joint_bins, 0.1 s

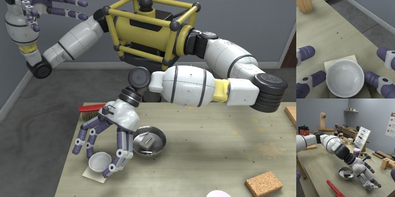R joints 64 22 -3 117 -79 81 -98, 556 -120 1344, 13 99 -7, 98 -12 13, 202, tips 29 -117 235, 29 116 235, -29 116 235, -29 -116 235. L joints 101 47 -90 115 -127 71 -22, 856 249 977, 77 -10 -63, -13 -99 0, 128, tips 29 77 234, 29 -77 235, -29 -55 233, -29 55 233. Torso joints 469. Camera 1205 670 1706, -66 -38 -65, -50 87 0

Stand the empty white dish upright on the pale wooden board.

128 128 128 128 128 128 128 255 128 128 128 128 128 128 128 128 128 128 128 128 130 128 130 128 131 130 127 163 128 128 128 128 128 128 128 123 128 128 134 129 128
